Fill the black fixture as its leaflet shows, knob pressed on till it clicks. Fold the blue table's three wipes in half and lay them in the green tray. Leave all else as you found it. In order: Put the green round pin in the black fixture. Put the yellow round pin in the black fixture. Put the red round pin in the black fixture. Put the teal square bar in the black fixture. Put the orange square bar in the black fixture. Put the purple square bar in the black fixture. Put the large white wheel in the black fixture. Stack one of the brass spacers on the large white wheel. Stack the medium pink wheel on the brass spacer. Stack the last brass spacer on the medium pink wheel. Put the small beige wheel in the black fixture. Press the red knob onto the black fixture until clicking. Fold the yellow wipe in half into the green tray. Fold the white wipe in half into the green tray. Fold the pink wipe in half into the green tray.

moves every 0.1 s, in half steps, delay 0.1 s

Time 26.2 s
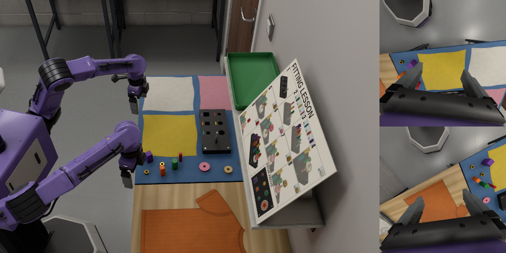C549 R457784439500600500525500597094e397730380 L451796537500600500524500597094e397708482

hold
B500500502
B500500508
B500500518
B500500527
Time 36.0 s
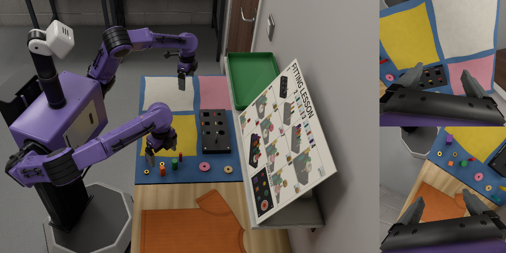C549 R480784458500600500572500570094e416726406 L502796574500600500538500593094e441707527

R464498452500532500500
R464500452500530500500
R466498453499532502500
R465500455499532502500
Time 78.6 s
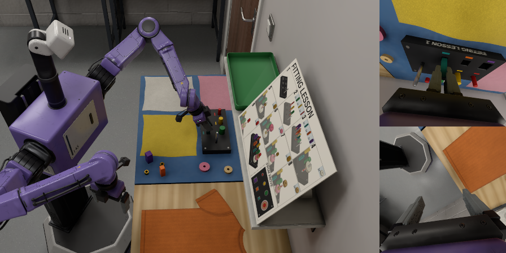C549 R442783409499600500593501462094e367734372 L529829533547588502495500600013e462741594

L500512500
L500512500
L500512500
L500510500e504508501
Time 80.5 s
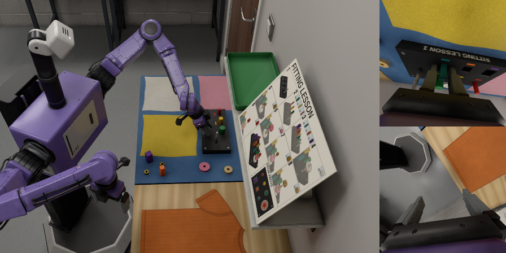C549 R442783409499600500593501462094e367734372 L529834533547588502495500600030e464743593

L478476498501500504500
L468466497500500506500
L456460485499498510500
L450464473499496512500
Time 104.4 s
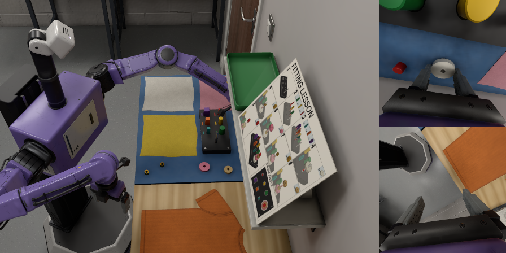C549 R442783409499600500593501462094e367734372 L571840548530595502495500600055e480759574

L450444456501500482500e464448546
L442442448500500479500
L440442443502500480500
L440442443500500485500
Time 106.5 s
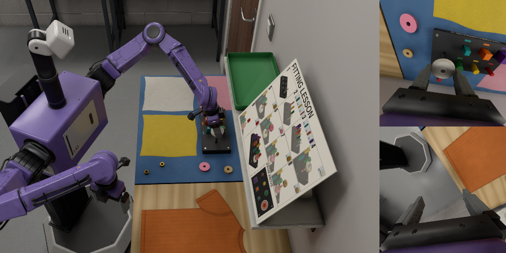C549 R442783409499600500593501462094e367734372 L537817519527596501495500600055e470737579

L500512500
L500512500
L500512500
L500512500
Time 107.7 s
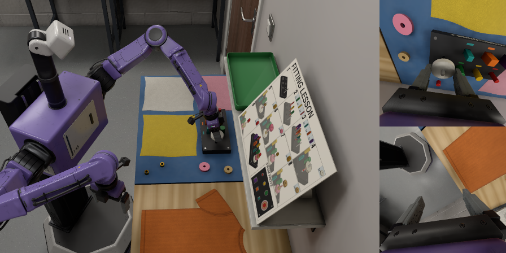C549 R442783409499600500593501462094e367734372 L537823519527596501495500600055e472739578

L500512500
L500512500
L500512500
L500512500
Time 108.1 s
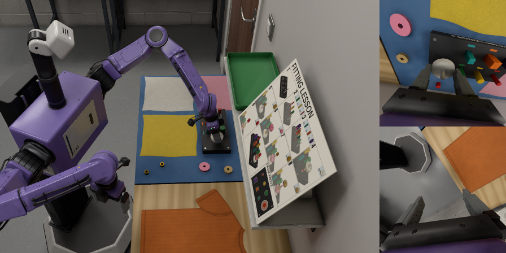C549 R442783409499600500593501462094e367734372 L537826519527596501495500600055e472740577

L500512500
L500512500
L500514500
L500514500
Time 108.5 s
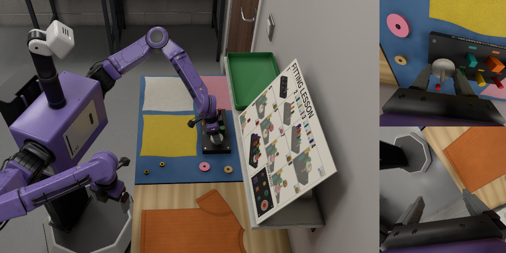C549 R442783409499600500593501462094e367734372 L537829519527596501495500600055e473741577

L500512500
L500512500
L500512500
L500514500
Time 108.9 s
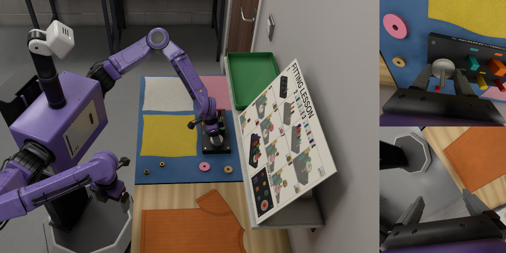C549 R442783409499600500593501462094e367734372 L537831519527596501495500600055e473741576

L500512500
L500512500
L500512500
L500514500
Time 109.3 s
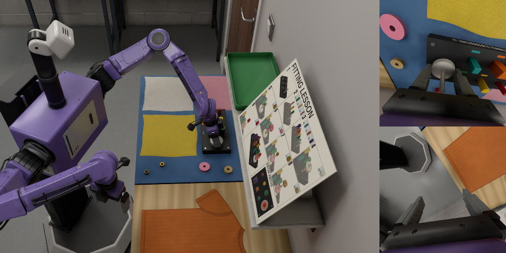C549 R442783409500600500593501462094e367734372 L537833519527596501495500600055e474742576

L500510500
L500506500e503510505
L500500500e500500500
hold
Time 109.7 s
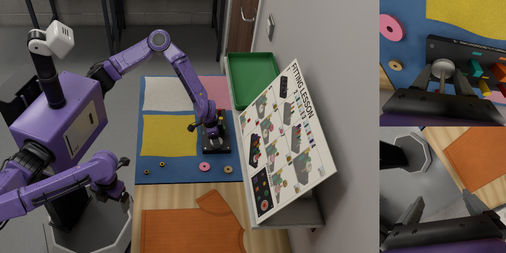C549 R442783409500600500593500462094e367734372 L537835519528596501495500600055e474743576

hold
hold
hold
hold
L500500500500500500510
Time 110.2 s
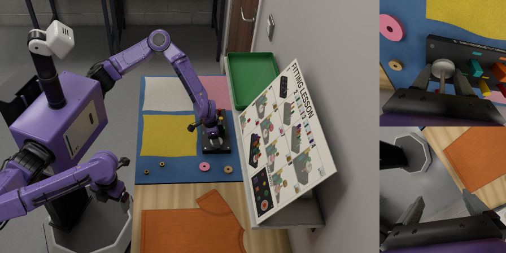C549 R442783409499600500593501462094e367734372 L537835519527596501495500600055e474743575

L500500500500500500508
hold
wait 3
L498492499
L496484501
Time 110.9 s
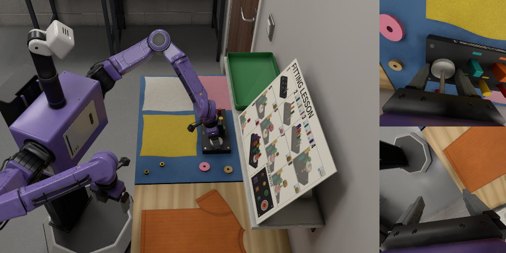C549 R442783409499600500593501462094e367734372 L537835519527596501495500600063e474743575

L490470499
L482460497
L461454491
L439458482
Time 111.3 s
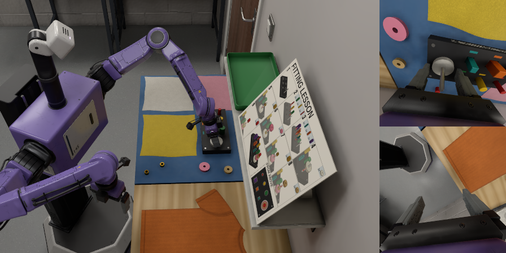C549 R442783409499600500593501462094e367734372 L536830519528596501495500600063e473740577

L420474473e478472512
L414490467e483476501
L412504460e490478491
L412510458e493474479
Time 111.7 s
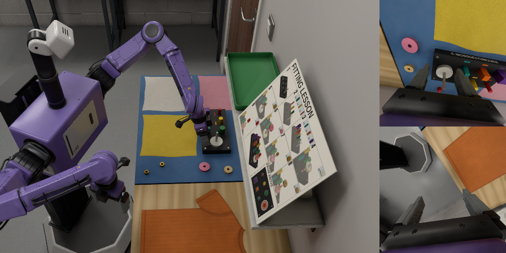C549 R442783409499600500593501462094e367734372 L525825516528596501495500600063e468735579

L413512456e498474472
L413512456500502500500e497474466
L413512454e499476460
L413514456e499476454
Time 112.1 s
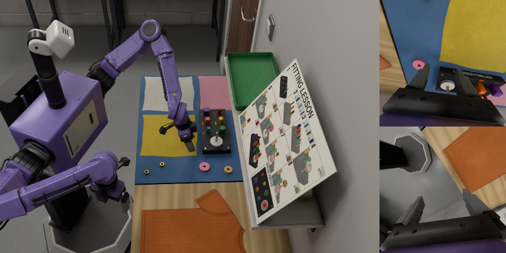C549 R442783409499600500593501462094e367734372 L506827507528596501495500600063e467730574

L413514456e499476448
L413514456e500476444
L415514457e499480439
L420516458e499484437
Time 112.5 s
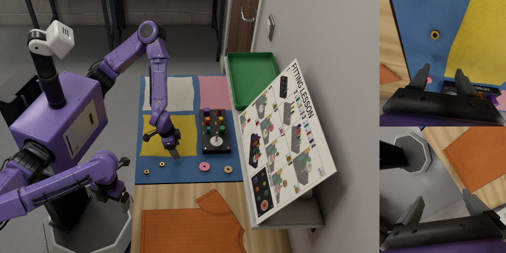C549 R442783409499600500593501462094e367734372 L490829499528596501495500600063e467725564

L441526466
L464536475
L484534483
L493526490
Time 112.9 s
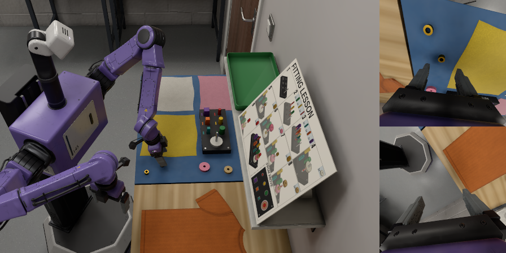C549 R442783409500600500593501462094e367734372 L478834493528596502495500600063e467723553

L497512495
hold
hold
hold
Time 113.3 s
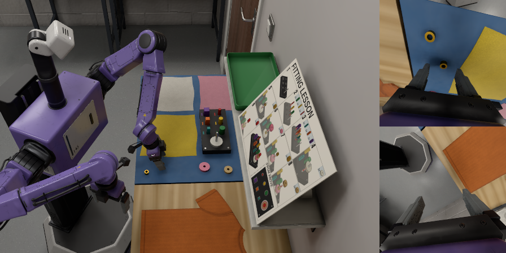C549 R442783409499600500593501462094e367734372 L477837491528596501495500600063e468724549

L500500500500500500473
L500502500
L500504500
L500508500
L502510501
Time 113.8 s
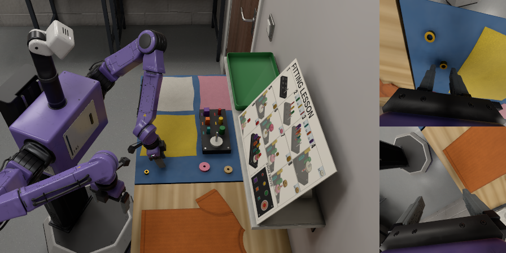C549 R442783409499600500593501462094e367734372 L477837491528596501495500600036e469724549

L502512501
L502514501
L500514500
L500514500499498502500e509512498
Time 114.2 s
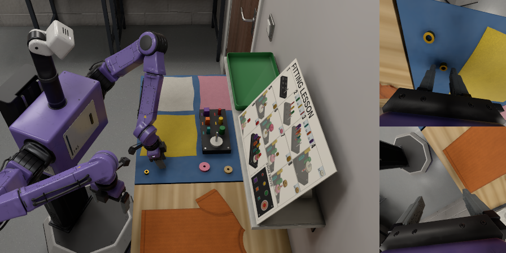C549 R442783409499600500593501462094e367734372 L478839491528596501496500600036e469725548

L502512501e508512500
L502508501e506508500
Le503504497
L500502500
